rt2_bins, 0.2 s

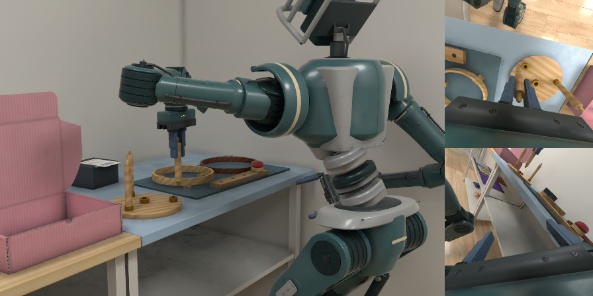R 238 -128 766, 44 88 -19, 62 -14 77, 110. L 343 291 951, 0 -1 -100, -23 97 -1, 18. Base. Camera -899 1139 1240, 76 -62 -18, -63 -78 0

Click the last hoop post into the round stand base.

0 128 128 128 128 128 128 0 125 138 117 127 128 127 255 128 128 128
